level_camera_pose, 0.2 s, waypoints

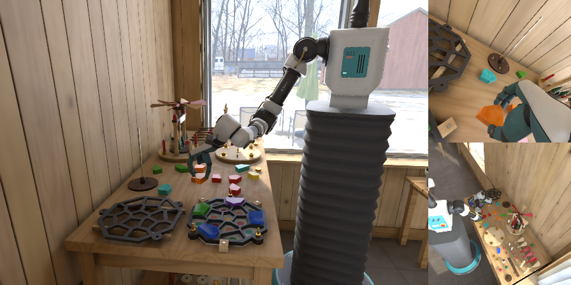R -54 405 935, 0 100 0, -89 0 45, 37, tips 15 19 124, 24 69 126, 6 71 125, -10 43 56, -22 42 51. Base. Camera 489, 0 29 96, 100 0 0
R486601484500600500411500545037t500500500i500500500m500500500r500500500l500500500 B500500500

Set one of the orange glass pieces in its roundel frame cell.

R493600475500600500420500560022t501516497i499492498m500493498
